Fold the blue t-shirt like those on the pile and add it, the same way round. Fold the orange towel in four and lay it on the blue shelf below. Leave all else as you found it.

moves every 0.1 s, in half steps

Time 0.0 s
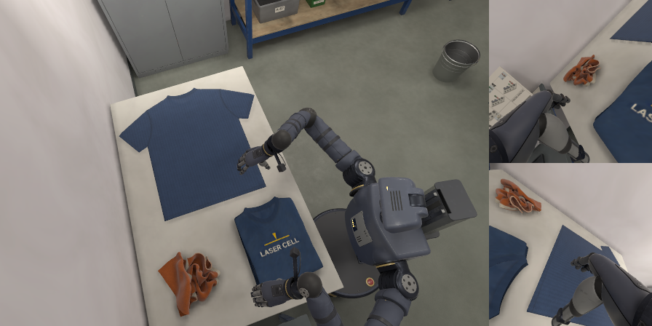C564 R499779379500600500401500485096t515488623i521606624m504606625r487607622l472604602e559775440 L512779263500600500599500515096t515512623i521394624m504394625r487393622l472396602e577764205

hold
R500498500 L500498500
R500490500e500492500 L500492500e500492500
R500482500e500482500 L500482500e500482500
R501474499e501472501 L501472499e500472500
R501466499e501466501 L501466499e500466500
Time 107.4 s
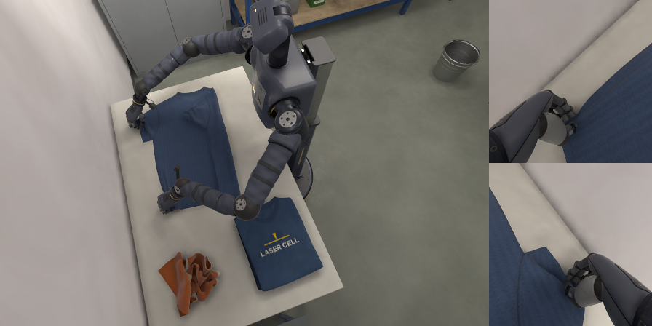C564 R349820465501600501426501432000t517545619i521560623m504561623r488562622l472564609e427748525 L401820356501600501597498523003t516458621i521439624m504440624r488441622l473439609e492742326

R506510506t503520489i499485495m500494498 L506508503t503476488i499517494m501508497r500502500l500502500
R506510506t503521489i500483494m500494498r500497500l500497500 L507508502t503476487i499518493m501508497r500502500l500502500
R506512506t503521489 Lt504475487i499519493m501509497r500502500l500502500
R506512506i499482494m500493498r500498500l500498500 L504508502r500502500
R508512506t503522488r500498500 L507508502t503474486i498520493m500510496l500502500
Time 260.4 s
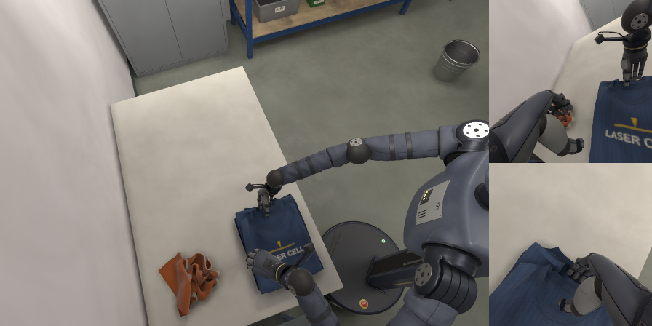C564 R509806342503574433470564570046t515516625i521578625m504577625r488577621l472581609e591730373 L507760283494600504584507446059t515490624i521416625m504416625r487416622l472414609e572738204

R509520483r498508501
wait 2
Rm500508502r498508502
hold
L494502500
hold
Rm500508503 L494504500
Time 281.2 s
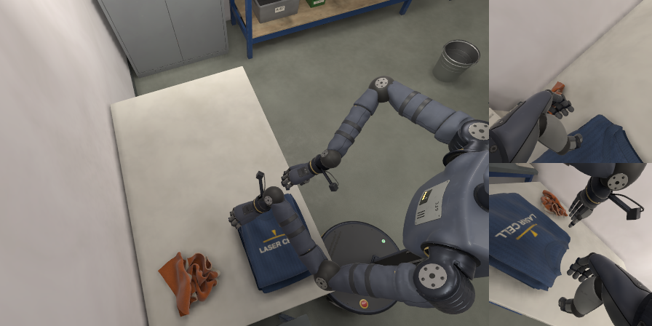C564 R542784364493600506403495475046t515516625i521577625m504578625r488578622l473580609e617710426 L487784329494600499597506525046t515484624i521422625m504422626r487422622l472419609e559755270

R526466530496512507500i500502500m500501500r500502500l500501500 L532468458498512507500t500502500m500499499r500498500
R529468533494512506500i500501500m500501500r500501500 L535470458498514507500m500499499r500499500
R530470535496514504500t501499500i500501500r500501500l500501500 L536470460497514506500i500499500m500499500r500499500
R527472535497514506500e543488525 L535472461498514504500
R527472535497514506500t500499500e545488524 L532472461500514506500
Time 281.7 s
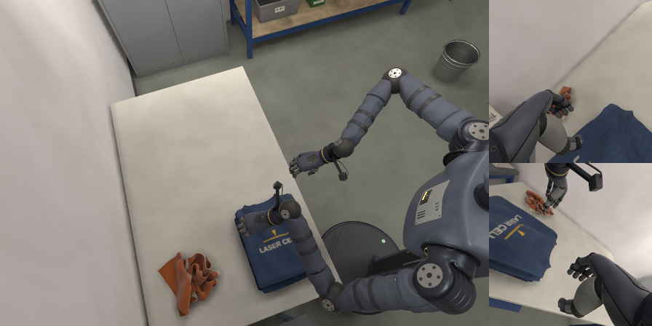C564 R549776373487599503401488488049t515515625i521579625m504579625r488580622l472582609e630708434 L497776318487599499598513512049t515485624i521421625m504421625r487420622l472419609e562759254

R529472533497514506500e546488522 L532474464500514506500
R529474533496514504500 L532474467498514504500e507494446
R530476535497514503500 L536476468498514504500e508492448
R533476538498514504500 L538476470500514503500e513494449
R533476540498514504500 L540476470500514503500e514494451
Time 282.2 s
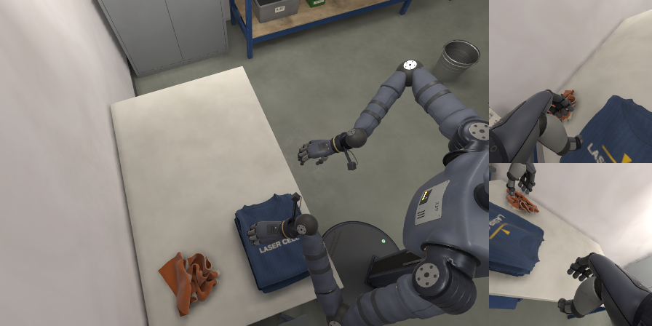C564 R557768383483599502401483502050t515514625i521579625m504579625r488580622l472582609e643705440 L506768309482598500598518499049t515485624i521421625m504421625r487420622l472419609e566758239

R534476542500514503500 L540476470500514503500
R537478542500512503500 L542478468500514503500
R539478543498512504500 L543478470500514503500
R540480545497514503500 L546478470500514503500
R539482543499514501500 L543480473500512503500
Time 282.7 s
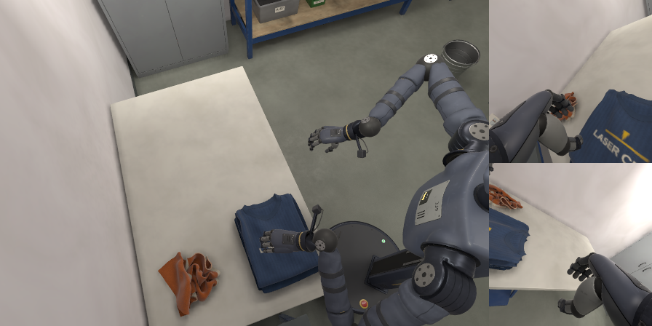C564 R568762395480598503403480515050t515514625i521579625m504579625r488580622l472582609e660702443 L518762301479598503597521485049t515485624i521421625m504421625r487420622l472419609e571755225

R523488527 L526490484500508500500
R507496510500502500500 L507498493
L499502499500500500500
hold
hold
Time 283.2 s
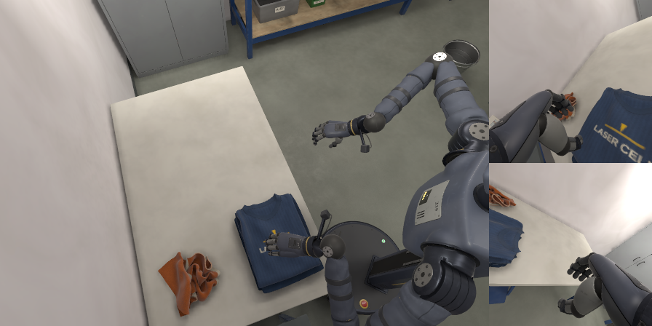C564 R570761398480598504404480518050t515514625i521579625m504579625r488580622l472582609e665701443 L521761298479598504596522482049t515485624i521421625m504421625r487420622l472419609e573754221

hold
L500498500 B500500494
B500500483
B500500471
R503500503 L501500504 B500500460
